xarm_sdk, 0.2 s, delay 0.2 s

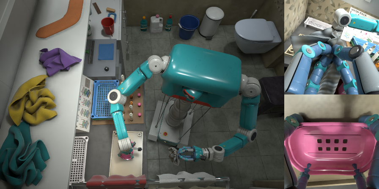R 516 -323 24, 1 0 -100, 80 -60 1, 101, tips 0 -58 122, 56 0 123, 0 56 122, -56 0 122. L 479 -14 248, 28 -96 -2, -38 -13 92, 2, tips 0 8 123, 9 0 122, 0 -7 120, -8 0 122. Base. Camera 664 -195 1316, -41 -10 -91, -28 96 1
right.set_servo_cartesian([515.8, -323.5, 24.2, 179.7, -0.5, 53.2])
right.set_gripper_position(683)
right.move_thumb(0.0, -58.3, 122.2)
right.move_index(55.6, 0.0, 122.5)
right.move_middle(0.0, 56.4, 122.3)
right.move_ring(-56.3, 0.0, 122.3)
left.set_servo_cartesian([479.4, -14.0, 247.7, 91.6, -23.6, 15.4])
left.set_gripper_position(12)
left.move_thumb(0.0, 7.7, 122.6)
left.move_index(8.8, 0.0, 122.2)
left.move_middle(0.0, -7.5, 120.3)
left.move_ring(-8.0, 0.0, 122.3)
base.move(0.0, 0.0, 0.0)

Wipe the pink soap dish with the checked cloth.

right.set_servo_cartesian([516.6, -323.5, 25.8, 179.7, -0.5, 53.2])
right.set_gripper_position(737)
right.move_thumb(0.0, -62.7, 122.1)
right.move_index(60.3, 0.0, 122.6)
right.move_middle(0.0, 61.1, 122.2)
right.move_ring(-61.0, 0.0, 122.3)
left.set_servo_cartesian([479.3, -14.0, 247.8, 91.5, -23.6, 15.4])
left.set_gripper_position(0)
left.move_thumb(0.0, -25.0, 93.4)
left.move_index(-30.6, 0.0, 79.3)
left.move_middle(0.0, 30.6, 81.3)
left.move_ring(31.4, 0.0, 78.0)
base.move(0.1, 0.0, 0.0)
